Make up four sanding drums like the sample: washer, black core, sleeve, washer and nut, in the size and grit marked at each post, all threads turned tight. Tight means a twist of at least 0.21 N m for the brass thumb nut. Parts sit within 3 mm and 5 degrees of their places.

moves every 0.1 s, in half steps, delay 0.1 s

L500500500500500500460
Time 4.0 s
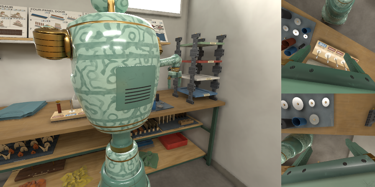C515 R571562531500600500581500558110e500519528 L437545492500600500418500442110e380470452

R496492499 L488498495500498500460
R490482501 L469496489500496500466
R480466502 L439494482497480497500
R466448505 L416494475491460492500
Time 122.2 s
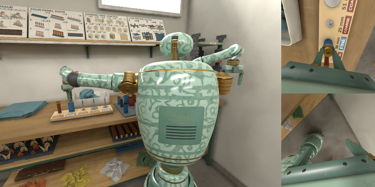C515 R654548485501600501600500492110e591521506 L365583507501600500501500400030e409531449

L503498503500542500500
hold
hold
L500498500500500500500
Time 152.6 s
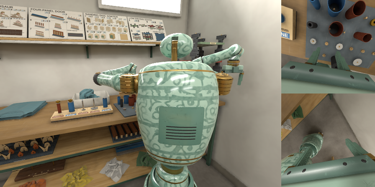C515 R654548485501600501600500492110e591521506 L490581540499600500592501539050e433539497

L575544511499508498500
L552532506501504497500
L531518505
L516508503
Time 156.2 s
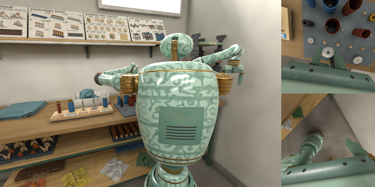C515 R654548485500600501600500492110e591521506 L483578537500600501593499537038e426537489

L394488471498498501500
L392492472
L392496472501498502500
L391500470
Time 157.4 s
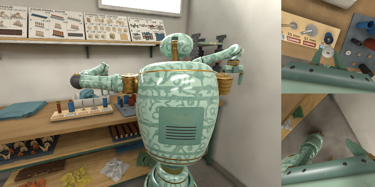C515 R654549485500600501600500492110e591521506 L430576523500600500592500540038e410535454

hold
hold
hold
L500498500
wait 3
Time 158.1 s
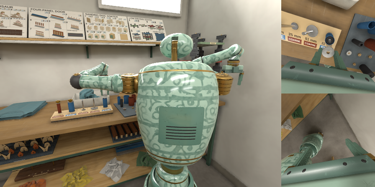C515 R654548485500600501600500492110e591521506 L429576523500600500592501540038e410535454

L495502512
L489506525
L485514530
L486518528
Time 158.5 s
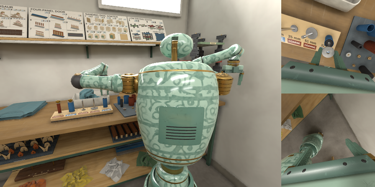C515 R654549485500600501600500492110e591521506 L427578527500600499592500540038e410536458

L491516518
L498514507
L500512500
L501512497
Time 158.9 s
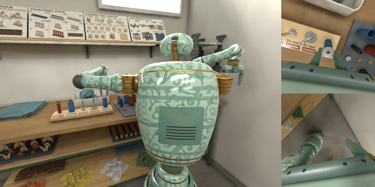C515 R654548485500600501600500492110e591521506 L426581530499600500592501540038e411536459

L499510498
L500508500
L500508500
L502508499
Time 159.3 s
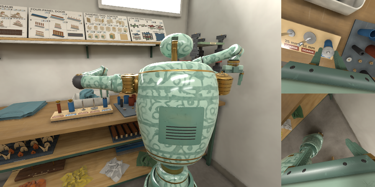C515 R654548485500600501600500492110e591521506 L426583530500600500592500540038e411536459

L501506497
L499504498
hold
hold
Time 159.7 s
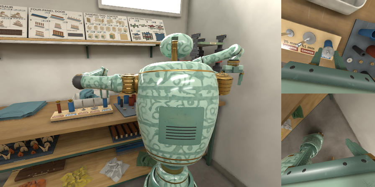C515 R654548485500600501600500492110e591521506 L426585529500600500592500540038e410537459

hold
L502500499500500500512
hold
hold
hold
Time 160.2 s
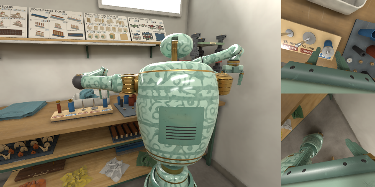C515 R654549485500600501600500492110e591521506 L426585529500600500592500540050e410537459

L499488498
L499468498
L510452499500500500512
L528446497
L557458494500502500500
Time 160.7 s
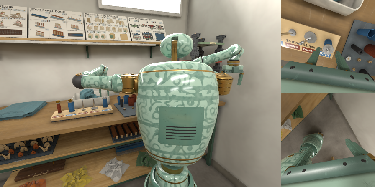C515 R654548485501600501600500492110e591521506 L428578529500600500592500540062e411536460

L585480489500506500500
L603498487500508500500
L609504486499508498500
L611502487499508498500
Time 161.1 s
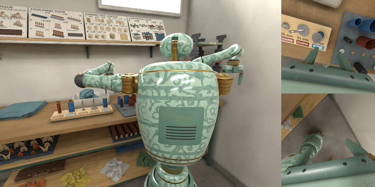C515 R654549485501600501600500492110e591521506 L446574528499600500593501536062e413536466

L611502487499508498500
L611500487499508498500
L611500485499508498500e535498562
L609504486500508500500
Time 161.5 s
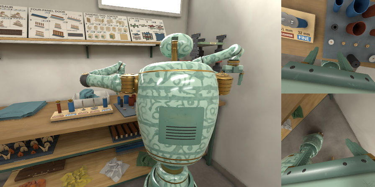C515 R654549485501600501600500492110e591521506 L469575525500600500595500531062e418536478

L611510487500508500500
L610522487499508498500
L606530489499508498500
L599540489499506498500
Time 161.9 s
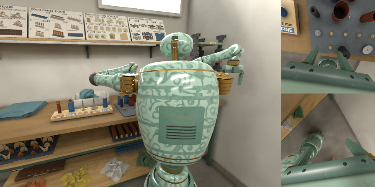C515 R655549485501600501600500492110e591521506 L491578523499600500597501525062e430539493

L593546489499506498500
L577544490
L552532492
L530518495
